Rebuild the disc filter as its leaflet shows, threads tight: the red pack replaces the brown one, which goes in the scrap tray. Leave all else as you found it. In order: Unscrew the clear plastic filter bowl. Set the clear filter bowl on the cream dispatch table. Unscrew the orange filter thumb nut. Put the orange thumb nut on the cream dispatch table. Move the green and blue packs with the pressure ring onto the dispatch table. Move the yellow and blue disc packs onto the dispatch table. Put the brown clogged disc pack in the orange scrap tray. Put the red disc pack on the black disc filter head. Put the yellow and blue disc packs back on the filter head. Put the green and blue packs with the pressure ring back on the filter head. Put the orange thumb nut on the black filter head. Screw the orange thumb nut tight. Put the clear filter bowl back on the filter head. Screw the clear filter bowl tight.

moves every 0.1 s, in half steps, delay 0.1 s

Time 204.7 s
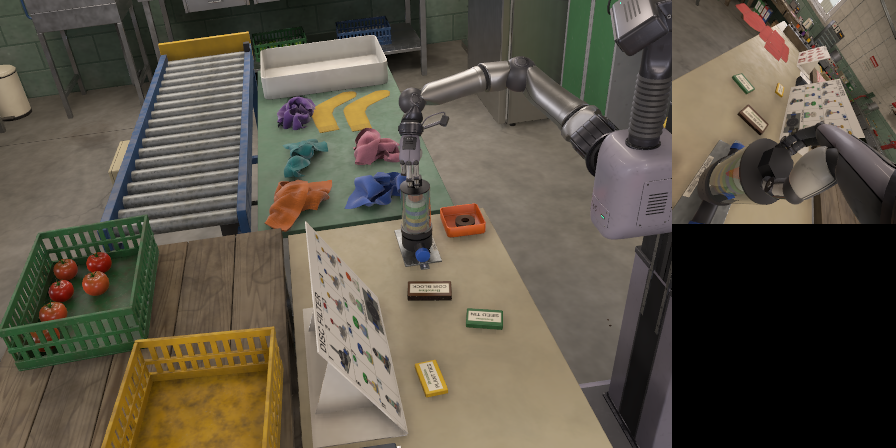C535 R533722616501600502467502406033t512517604i521563605m505562605r492534550e609673655

R501498496497632503500
R501498496497628503500t502509498r500501499e535428482
R501498496497626503500
R503498497500626503500t503510498r500501499e495384429
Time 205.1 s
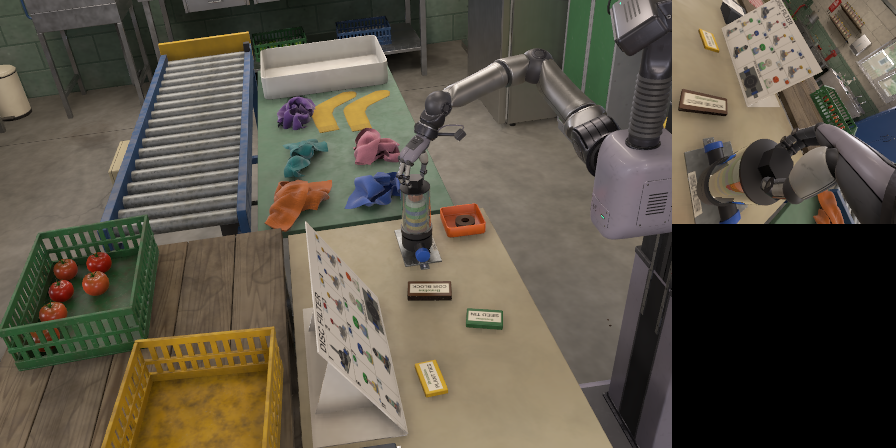C535 R533722616501600501411502454033t511516604i521563605m505561604r492535548e619668658

R501498498500628503500t504512498i499494499m500495499
R501498498502634501500i499493499m500494499
R500498500502642501500e438418383
R500498500503648503500t503509499
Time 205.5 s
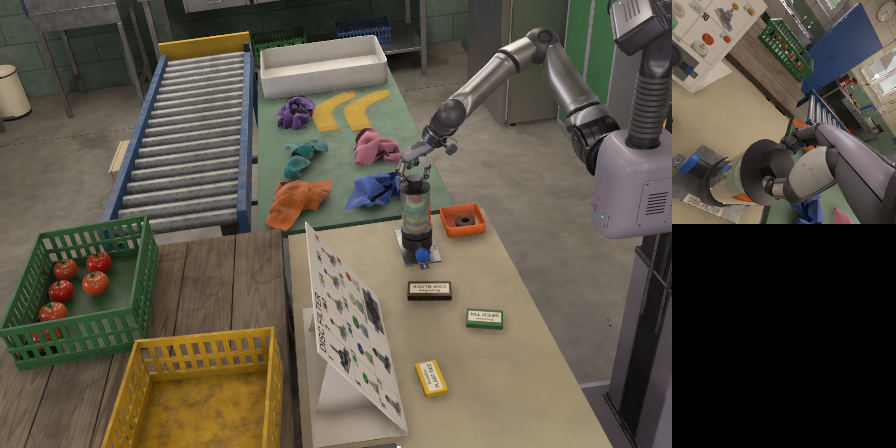C535 R533722615501600499402501522032t512518604i521563605m505562605r492536547e617650646

R500498500504650501500t501509499i498493499e416464381
R501498498504650501500t500506499i498495499m500496499
R503498497503648500500t500505499i499496499m501498499e414508400
R503498497502648501500i499497499r500500501
